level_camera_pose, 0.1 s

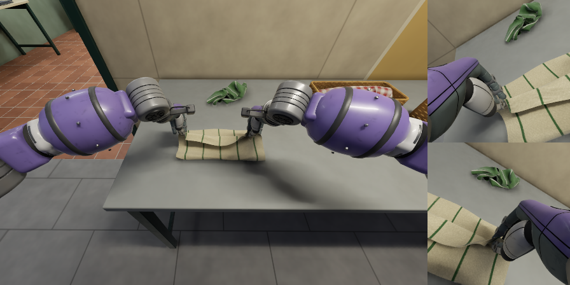R 126 391 382, -10 100 0, 6 1 100, 0, tips 16 44 122, 21 57 125, 4 58 124, -12 55 122. L -105 390 392, 10 99 -1, 5 -1 -100, 0, tips 16 -44 122, 22 -56 125, 4 -54 124, -12 -51 122. Base. Head 0 49. Camera 460, 0 75 66, 100 0 0
R531598345490600500506501600000t500500500i500500500m500500500r500500500 L474598348510599499505499400000t500500500i500500500m500500500r500500500 B500500500 E500500

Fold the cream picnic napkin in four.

R532601349489599499513502599000t500508497i499493497r500501500 L474601352511599500512499401000t501489496i499510496m500502499
